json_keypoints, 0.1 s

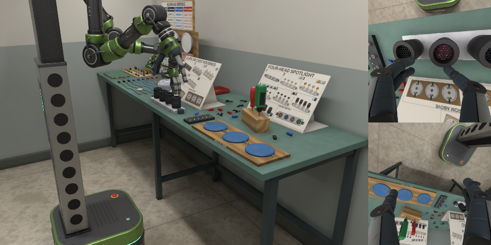R 281 -479 1128, 4 14 -99, -46 88 10, 126, tips 0 -75 146, 12 74 147, -12 74 147. L 564 59 905, -2 -22 -98, 13 97 -22, 57, tips 0 37 146, 12 -37 147, -12 -38 147. Base. Camera -251 -1620 1380, 43 83 -34, 88 -47 -2
{"right": {"points": [276.4, -495.1, 1246.7, 314.6, -543.4, 1120.4, 247.9, -414.3, 1135.4], "thumb": [0.0, -74.9, 145.6], "index": [11.5, 73.7, 146.7], "middle": [-11.5, 73.7, 146.7]}, "left": {"points": [566.8, 85.7, 1021.8, 569.1, 96.6, 896.2, 559.0, 21.8, 913.4], "thumb": [0.0, 36.9, 145.7], "index": [11.5, -37.5, 146.8], "middle": [-11.5, -37.7, 146.8]}, "base": [0.0, 0.0, 0.000]}

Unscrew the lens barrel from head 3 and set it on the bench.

{"right": {"points": [273.9, -494.7, 1247.4, 312.1, -543.2, 1121.2, 245.5, -414.0, 1136.0], "thumb": [0.0, -74.8, 145.6], "index": [11.5, 73.6, 146.8], "middle": [-11.5, 73.6, 146.8]}, "left": {"points": [539.8, 91.9, 1014.0, 545.9, 120.9, 890.6, 529.1, 40.8, 898.4], "thumb": [0.0, 40.9, 145.8], "index": [11.5, -37.8, 146.8], "middle": [-11.5, -38.3, 146.8]}, "base": [-0.1, -0.1, 0.000]}
